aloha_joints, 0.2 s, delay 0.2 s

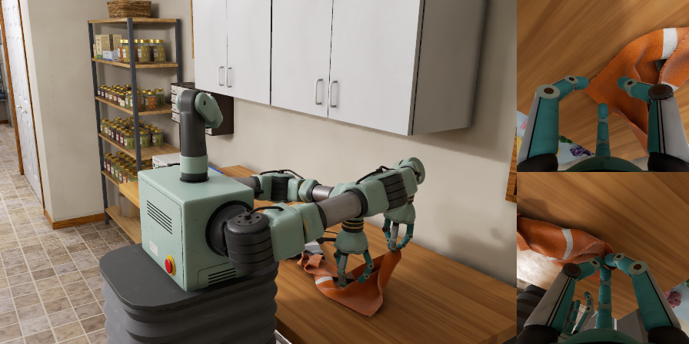R joints 100 8 -111 45 -94 99 -86, 641 -81 144, -5 9 -99, 0 -100 -9, 3, tips 0 -6 148, 11 5 148, -6 9 147. L joints 81 -1 -81 87 -142 122 126, 456 -90 95, 0 0 -100, 13 99 0, 49, tips 0 33 147, 28 -16 146, -28 -16 147. Torso joints 480. Base. Camera -441 -989 765, 53 80 -28, 84 -55 1
[1.407, -0.009, -1.417, 1.514, -2.478, 2.126, 2.206, 0.35, 0.000, 0.033, 0.147, 0.028, -0.016, 0.146, -0.028, -0.016, 0.147, 1.741, 0.131, -1.940, 0.793, -1.635, 1.725, -1.504, 0.02, 0.000, -0.006, 0.148, 0.011, 0.005, 0.148, -0.006, 0.009, 0.147, 0.480, 0.000, 0.000, 0.000]

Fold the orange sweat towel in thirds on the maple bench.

[1.396, -0.212, -1.463, 1.134, -2.463, 2.006, 2.148, 0.35, 0.000, 0.033, 0.146, 0.028, -0.017, 0.146, -0.029, -0.016, 0.147, 1.740, 0.132, -1.940, 0.794, -1.635, 1.724, -1.502, 0.18, 0.000, 0.019, 0.131, -0.018, -0.010, 0.125, 0.018, -0.011, 0.125, 0.481, 0.000, 0.000, 0.000]
